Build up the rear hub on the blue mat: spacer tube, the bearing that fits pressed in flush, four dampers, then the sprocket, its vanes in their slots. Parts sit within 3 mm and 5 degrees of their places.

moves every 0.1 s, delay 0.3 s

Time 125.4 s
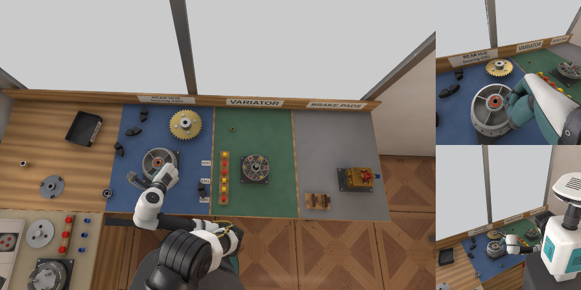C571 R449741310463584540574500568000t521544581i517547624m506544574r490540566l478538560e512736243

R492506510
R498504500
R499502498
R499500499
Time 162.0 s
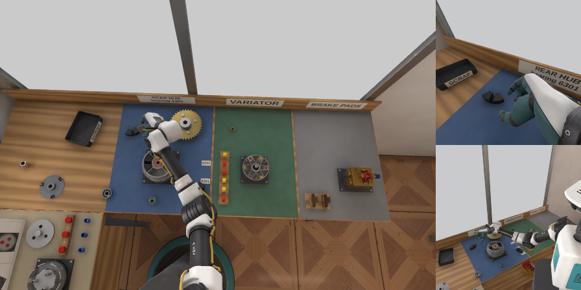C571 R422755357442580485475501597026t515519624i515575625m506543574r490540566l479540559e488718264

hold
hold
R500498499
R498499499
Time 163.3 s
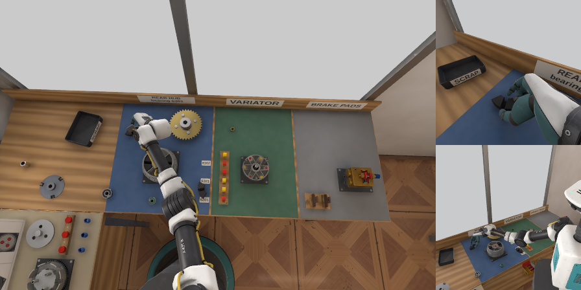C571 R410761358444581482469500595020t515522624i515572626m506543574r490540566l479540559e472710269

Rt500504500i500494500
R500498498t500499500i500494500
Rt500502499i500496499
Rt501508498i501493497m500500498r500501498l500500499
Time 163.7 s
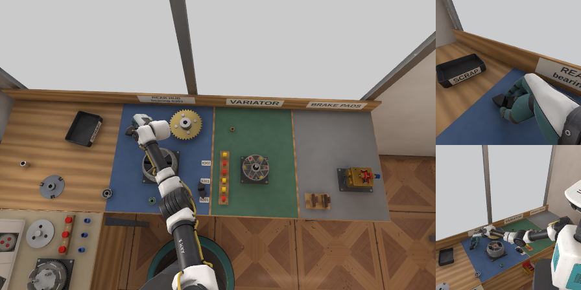C571 R409763358444581482469500595013t515526624i515566626m506543574r490540566l479540559e470708269

Rt501512497i501492497m500500497r500500497l500500497
Rm500500497r500500497
Ri501492498m500500497r500500497l501500498
Rt500508498i501493498m500500497r500500497l501501498
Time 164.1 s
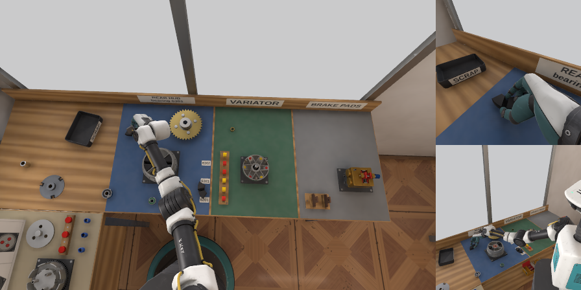C571 R409763358444581482469500595012t515526624i515563625m506543574r490540565l479540559e470708269

Rt500504499i501496499m500500497r500500497l500500498
R501497498m500500497r500501498l500500498
R502496497l500501498
Ri500496499l500501499
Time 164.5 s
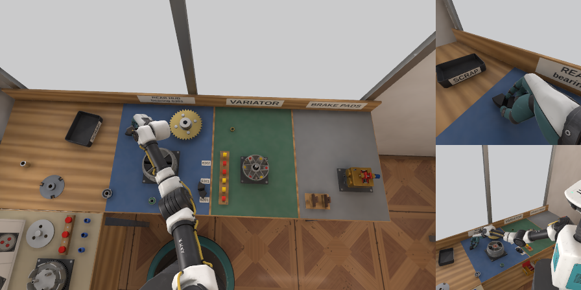C571 R409763358444581482469500595010t515528624i515563625m506544570r490540561l479540556e470709269

hold
hold
R501485496
R504473493500501500500
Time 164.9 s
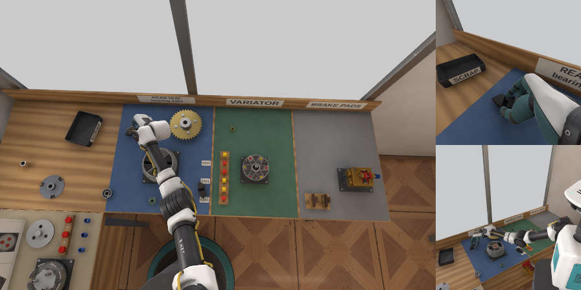C571 R410763358444581482469500595011t515527624i516564625m506544567r490541559l479541553e471709269

R509467486500503500500
R513467480500504500500t501506499i501495499
R516469475500505500500t501508499i501493499m500501499r499501499
R519470468500506500500t501509498i501492498m500501498r499501498l500500499
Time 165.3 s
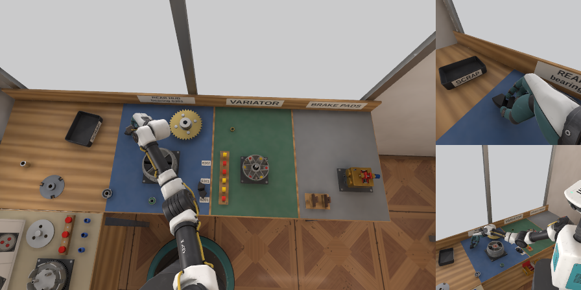C571 R410758357444581482470500595011t515527624i515564625m506544567r490541559l479541553e474712267

R523474461500507500500t500510498i501490497m500501497l500501498
R526479457500508501500t500510497i501489496r500501498
R529483454500509501500t501511497m500500498
R530487451499509500500i502490497r500501499
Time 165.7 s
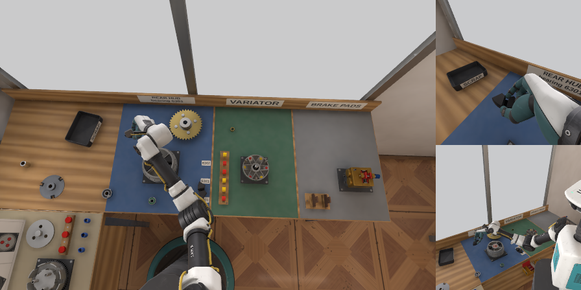C571 R416747349443581486476500597011t515528624i515564626m506544566r490542559l478541553e487723259

R530490450499509500500
R530494450499509500500
R530498452500509500500
R525504459500508500500
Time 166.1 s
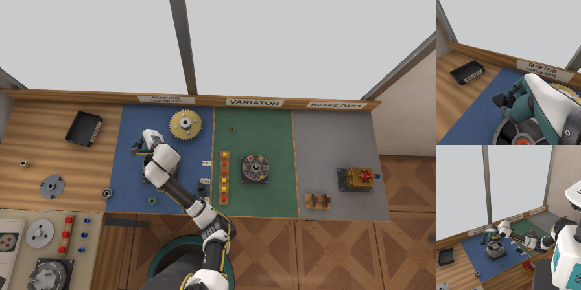C571 R427739332442581494489499599010t515528624i515563625m506545563r490542557l478542551e506729247

R519508468500506500500
R510509482499503500500
R502508494499501500500t501509498i501492498
R498505500t501505499i500496499
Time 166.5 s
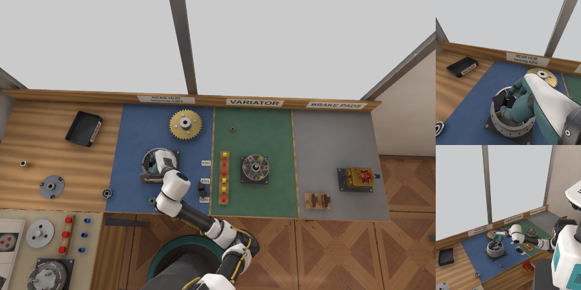C571 R441738311441581503504499600010t515528624i516563625m506545563r490543556l478542551e524730234

R498503501t501504499i500497499m500500502r500500501l500499501
Rt500504499i500496499m500500503r500499502
R499500499l501499502
hold
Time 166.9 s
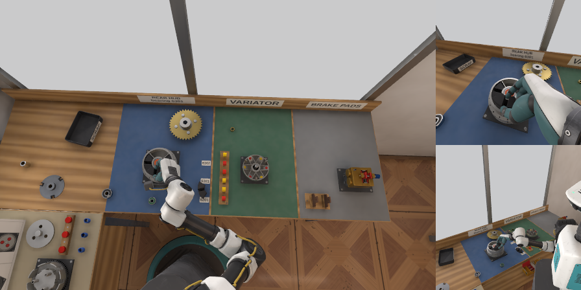C571 R444742306441581504507500600011t515528624i516563625m506545563r490543556l478542551e528730229

hold
hold
hold
R498499500
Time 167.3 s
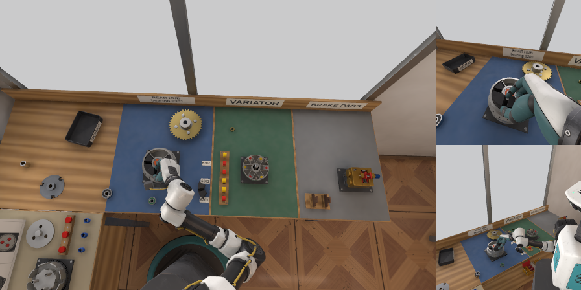C571 R444742306441581504507500600011t515528624i515564625m506545565r490542558l479541553e527730228

R497500501
hold
hold
Rm500499501r500500501
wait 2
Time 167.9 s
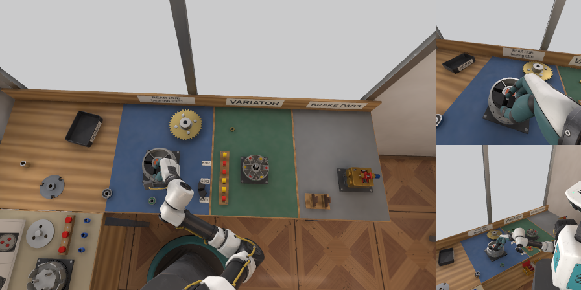C571 R443742307441581504507500600011t515528624i515564625m506545565r490542559l479541553e526731228

R499500499
R499502499
R499503499
R499504499
R499504499
R499503500
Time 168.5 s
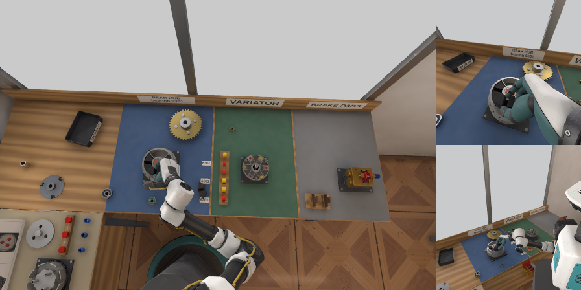C571 R443743307441581504507500600011t515528624i515564625m506544566r490542559l479541554e526731228

R499501500
hold
hold
R498500499
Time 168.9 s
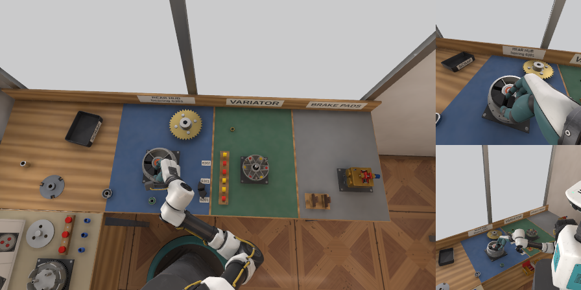C571 R443745307441581504507500600011t515528624i515564625m506544566r490542559l479541554e526731227

R498501499t500501500i500498500
Rt500499500i500501500
R500497501500498500500t500497500i500502500
R504494508500494499500t500495500i500504500
R508491515501490499500t500498500i500502500m500500501r500500501l500500501
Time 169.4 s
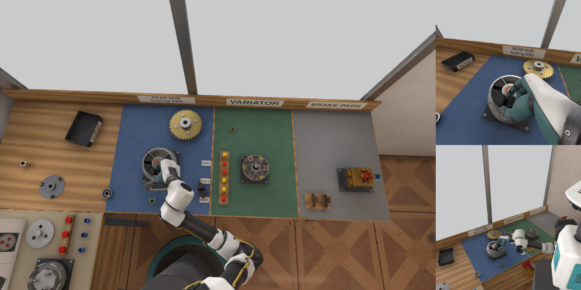C571 R443746306441581504507500600011t515528624i515565625m506544566r490542559l479541554e526732226

R512493521500487499500t500494500i500507500m500500502r500500502l500500502
R514495523500484500500t500494500i500507500m500499503r500498503
R516496523500482500500m500500505r500498503l500500502
R516496522500481499500m500500505r500499503
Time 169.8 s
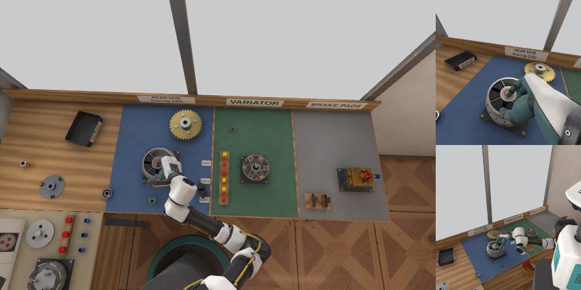C571 R445744309442581500499500600016t515524624i515568625m506544567r490542560l479541554e534724234

R514497519500482499500l500500502
R512497516500484500500m500500502r500500502
R512498513500485500500r500500502
R512499512501486499500l500500501
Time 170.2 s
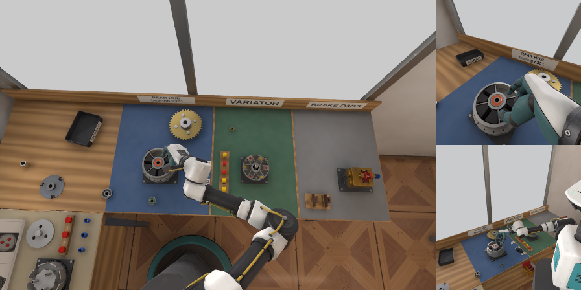C571 R452743318444582485474500597025t515519624i515575626m506543572r490540563l478540556e550697252

R512499510501486499500
R512500507500484499500l500499501
R513499506500482499500l501499501
R513500504500480500500
